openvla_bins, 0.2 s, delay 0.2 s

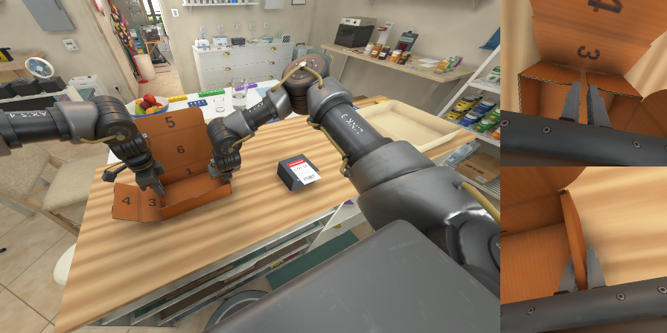R -114 31 691, -21 28 94, 90 -32 29, 10. L -317 80 583, 0 69 73, -43 -66 62, 12. Base. Head -24 46. Camera 548, 0 -70 -72

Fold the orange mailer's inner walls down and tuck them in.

128 128 128 128 128 128 19 128 128 128 128 128 128 34 128 128 128 128 128
